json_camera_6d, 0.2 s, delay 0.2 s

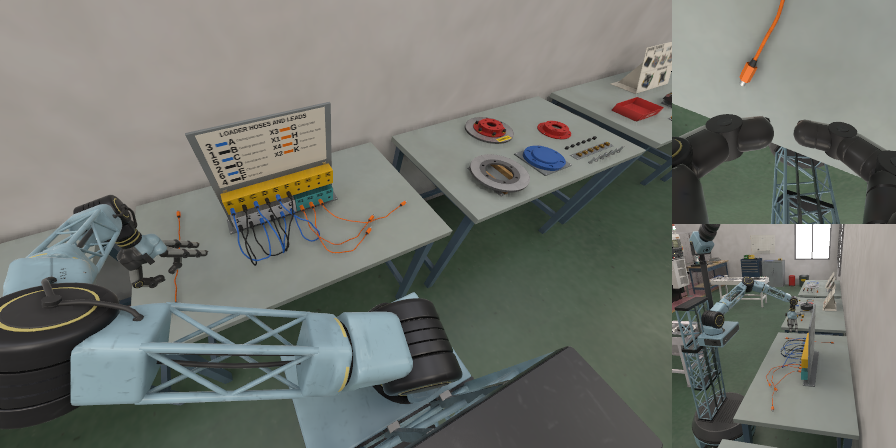R -552 170 840, 11 69 71, 63 -60 49, 15, tips 0 -20 158, 30 125 157, 0 18 160, -30 124 158. Base. Camera 915, 0 -62 -78
{"arm": {"position": [-0.552, 0.170, 0.840], "rotation": [-0.766, -0.393, 0.508, 0.632, -0.603, 0.487], "gripper": 0.015, "thumb": [0.000, -0.020, 0.158], "index": [0.030, 0.125, 0.157], "middle": [0.000, 0.018, 0.160], "ring": [-0.030, 0.124, 0.158]}, "base": [0.000, 0.000, 0.000]}

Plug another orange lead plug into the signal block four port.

{"arm": {"position": [-0.576, 0.223, 0.858], "rotation": [-0.427, -0.603, 0.674, 0.898, -0.369, 0.238], "gripper": 0.015, "thumb": [0.000, -0.021, 0.158], "index": [0.030, 0.124, 0.157], "middle": [0.000, 0.019, 0.159], "ring": [-0.030, 0.125, 0.157]}, "base": [0.000, 0.000, 0.000]}
